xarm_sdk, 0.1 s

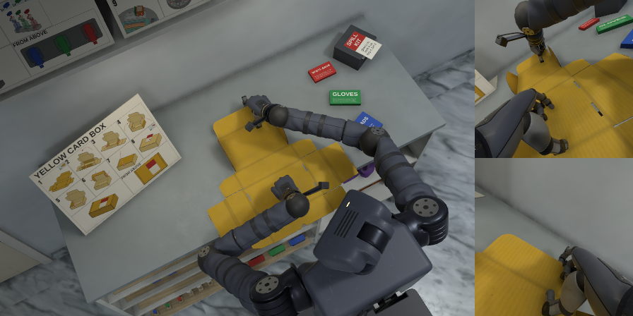R 734 -26 855, 17 17 -97, 98 2 18, 31, tips 16 16 107, 16 82 108, 6 43 73, -10 40 66, -21 39 60. L 399 -11 867, -1 -15 -99, -100 -2 2, 44, tips 15 -5 124, 15 -85 125, 6 -44 73, -10 -40 65, -21 -39 58. Base. Camera -132 300 2530, 40 -11 -91, -45 -89 -9
right.set_servo_cartesian([734.3, -25.6, 855.5, 169.6, -9.5, 93.1])
right.set_gripper_position(277)
right.move_thumb(16.0, 15.7, 106.9)
right.move_index(15.6, 81.5, 108.4)
right.move_middle(6.0, 42.6, 73.5)
right.move_ring(-9.6, 40.1, 66.4)
right.move_little(-21.2, 38.8, 59.6)
left.set_servo_cartesian([398.5, -10.9, 867.2, 179.0, -8.4, -88.6])
left.set_gripper_position(394)
left.move_thumb(14.6, -5.1, 124.4)
left.move_index(14.9, -85.4, 125.0)
left.move_middle(6.3, -43.6, 72.6)
left.move_ring(-9.6, -40.0, 65.0)
left.move_little(-20.9, -38.8, 58.5)
base.move(0.0, 0.0, 0.0)

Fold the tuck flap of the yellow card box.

right.set_servo_cartesian([733.2, -23.2, 855.9, 160.9, -9.3, 95.0])
right.set_gripper_position(141)
right.move_thumb(15.9, 15.2, 107.0)
right.move_index(17.6, 69.5, 103.4)
right.move_middle(6.1, 43.2, 74.0)
right.move_ring(-9.7, 39.5, 66.3)
right.move_little(-20.9, 38.8, 59.0)
left.set_servo_cartesian([398.5, -9.6, 856.8, 177.0, -8.0, -88.2])
left.set_gripper_position(418)
left.move_thumb(14.6, -4.1, 124.4)
left.move_index(14.9, -90.4, 126.0)
left.move_middle(6.3, -43.7, 74.6)
left.move_ring(-9.6, -40.0, 65.9)
left.move_little(-20.9, -38.8, 59.5)
